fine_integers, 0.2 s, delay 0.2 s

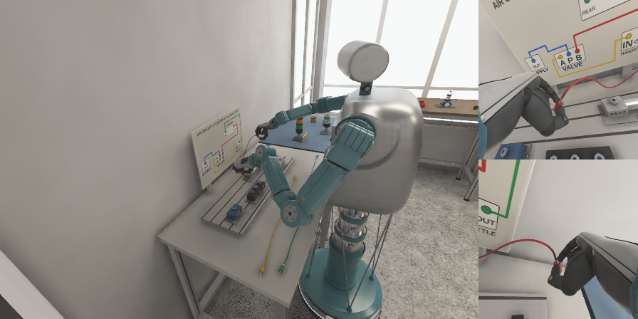R 611 -244 981, 30 13 -95, 88 -42 22, 3, tips 18 33 106, 18 58 108, 6 45 63. L 513 153 980, 24 -29 -93, -93 -33 -13, 3, tips 18 -34 106, 18 -58 107, 7 -45 62. Base. Camera 14 938 1589, 47 -73 -49, -86 -50 -9
61094,-24405,98132,25568,16557,4992,336,1787,3347,10630,1835,5816,10750,627,4550,6256,51334,15274,98042,24190,-17525,5648,298,1764,-3368,10628,1838,-5804,10743,653,-4529,6241,0,0,0

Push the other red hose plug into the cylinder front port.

59828,-19449,97984,27396,14765,8646,1,1797,3939,10238,1937,5199,10441,630,4476,6318,50047,14042,97921,23261,-15073,8489,0,1845,-4085,10223,1949,-5204,10430,657,-4455,6303,0,0,0
